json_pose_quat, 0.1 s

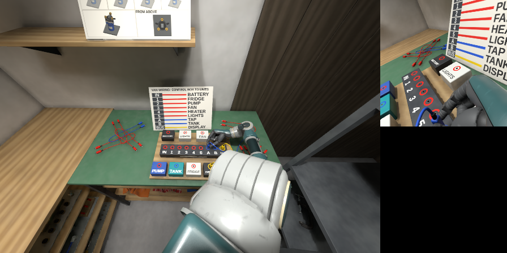R 245 -462 890, 17 83 -53, 98 -17 4, 0, tips 16 37 124, 16 58 125, 6 45 62, -10 43 56, -22 42 51. Base. Head -54 49. Camera 96 -68 1521, 39 -52 -76, -80 -59 0
{"arm": {"position": [0.245, -0.462, 0.890], "rotation": [0.296, -0.664, -0.571, -0.381], "gripper": 0.000, "thumb": [0.016, 0.037, 0.124], "index": [0.016, 0.058, 0.125], "middle": [0.006, 0.045, 0.062], "ring": [-0.010, 0.043, 0.056], "little": [-0.022, 0.042, 0.051]}, "base": [0.000, 0.000, 0.000], "head": [-0.935, 0.856]}

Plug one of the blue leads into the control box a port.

{"arm": {"position": [0.245, -0.461, 0.887], "rotation": [0.277, -0.666, -0.581, -0.376], "thumb": [0.018, 0.061, 0.114], "index": [0.021, 0.033, 0.113], "middle": [0.006, 0.045, 0.063], "ring": [-0.010, 0.043, 0.055], "little": [-0.021, 0.042, 0.051]}}
